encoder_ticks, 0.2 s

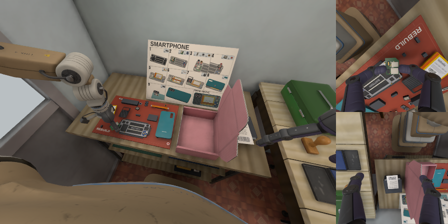R joints 148 39 -107 137 -70 43 100, 254 -239 277, 0 0 -100, 0 100 0, 126, tips 0 -74 146, 0 74 147. L joints 102 53 -119 122 -69 -6 30, 311 336 36, 1 0 -100, 59 81 0, 23, tips 0 21 130, 0 -19 131. Torso joints 482. Base. Camera 94 19 542, 57 15 -80, 25 -97 0
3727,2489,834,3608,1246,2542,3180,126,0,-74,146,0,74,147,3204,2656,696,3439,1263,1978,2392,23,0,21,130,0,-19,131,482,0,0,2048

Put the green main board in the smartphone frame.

3726,2490,834,3609,1247,2541,3181,126,0,-74,146,0,74,147,3180,2609,732,3422,1250,1983,2685,9,0,15,128,0,-10,126,482,0,0,2048
